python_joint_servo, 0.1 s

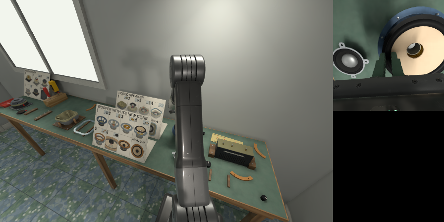R joints -24 46 85 1 50 114, 552 148 117, -2 1 -100, 100 -3 -3, 11. Torso joints 500. Base. Camera -85 31 758, 76 27 -59, 34 -94 0
arm.servo_j([-0.410, 0.802, 1.483, 0.024, 0.874, 1.993])
arm.gripper.move(0.011)
torso.move(0.500)
base.move(0.000, 0.000, 0.000)

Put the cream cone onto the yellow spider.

arm.servo_j([-0.411, 0.806, 1.487, 0.024, 0.865, 1.994])
arm.gripper.move(0.009)
